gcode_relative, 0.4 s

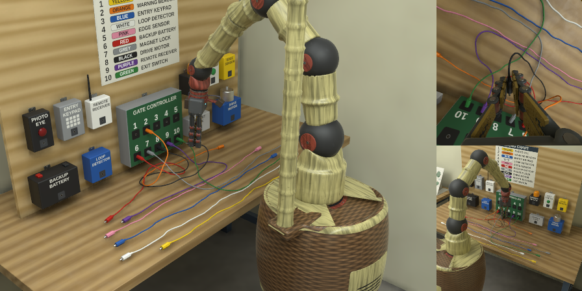R 572 62 898, 5 6 -100, -66 75 1, 12. Base. Camera -887 1087 1733, 71 -55 -43, -61 -79 0

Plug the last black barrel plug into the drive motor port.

G91 G1 X26.4 Y-92.4 Z-4.2 A0.0 B-0.1 C-7.7 S0.0
